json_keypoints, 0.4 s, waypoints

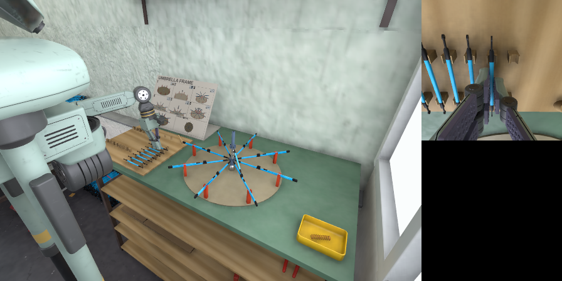R 621 161 38, 0 -20 -98, 100 0 0, 3. Base. Camera 25 -530 562, 73 48 -50, 54 -84 -1
{"arm": {"points": [620.6, 185.4, 155.1, 609.3, 160.8, 37.6, 632.7, 160.9, 37.7]}, "base": [0.0, 0.0, 0.000]}

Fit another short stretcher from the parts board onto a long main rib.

{"arm": {"points": [618.6, 151.7, 219.1, 609.7, 131.1, 100.8, 629.7, 131.2, 100.9]}, "base": [-0.1, 0.0, 0.000]}
